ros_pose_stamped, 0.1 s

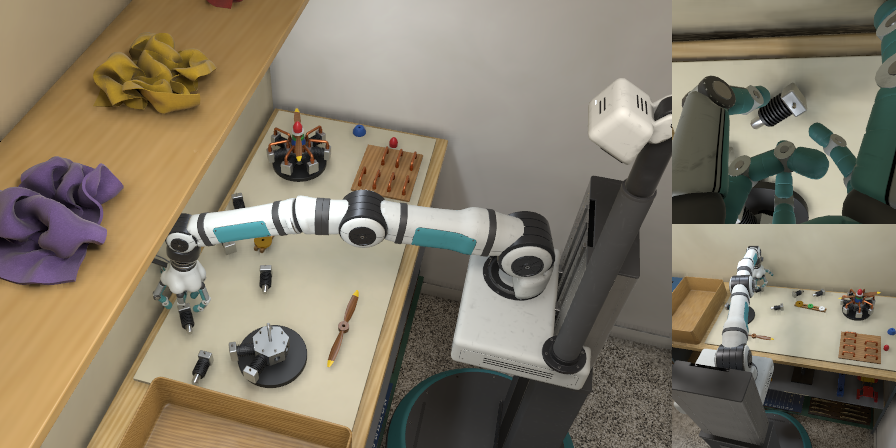R 829 180 81, 14 8 -99, -82 -54 -16, 53, tips 0 -35 147, 101 -33 137, 20 28 147, -20 28 147, 20 7 93. Base. Camera 184 1051 1487, 19 -65 -74, -96 -27 0
pose: {position: {x: 0.8292, y: 0.1802, z: 0.0814}, orientation: {x: -0.877, y: 0.473, z: -0.043, w: 0.071}}
gripper: {position: 0.0533}
thumb: {thumb_x: 0.0000, thumb_y: -0.0345, thumb_z: 0.1465}
index: {index_x: 0.1015, index_y: -0.0329, index_z: 0.1366}
middle: {middle_x: 0.0204, middle_y: 0.0282, middle_z: 0.1465}
ring: {ring_x: -0.0203, ring_y: 0.0281, ring_z: 0.1469}
little: {little_x: 0.0196, little_y: 0.0069, little_z: 0.0933}
base: {forward: 0.0000, left: 0.0000, turn_left: 0.000}

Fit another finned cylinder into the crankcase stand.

pose: {position: {x: 0.8278, y: 0.1806, z: 0.0682}, orientation: {x: -0.884, y: 0.462, z: -0.033, w: 0.068}}
gripper: {position: 0.0536}
thumb: {thumb_x: 0.0000, thumb_y: -0.0353, thumb_z: 0.1466}
index: {index_x: 0.1090, index_y: -0.0439, index_z: 0.1285}
middle: {middle_x: 0.0202, middle_y: 0.0293, middle_z: 0.1466}
ring: {ring_x: -0.0209, ring_y: 0.0284, ring_z: 0.1473}
little: {little_x: 0.0195, little_y: 0.0069, little_z: 0.0933}
base: {forward: 0.0000, left: 0.0001, turn_left: 0.001}
